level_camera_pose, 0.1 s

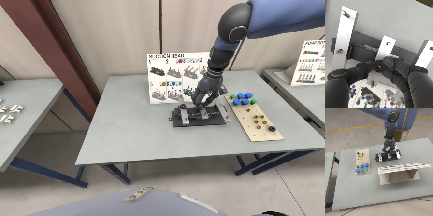R 208 453 419, 0 100 0, -94 0 -34, 17, tips 0 -21 176, 15 19 177, -15 18 177. Base. Camera 577, 0 76 65, 100 0 0
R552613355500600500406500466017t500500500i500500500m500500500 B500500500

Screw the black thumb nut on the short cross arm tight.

R552613354500600499400500494002t500525488i500483493m500482492
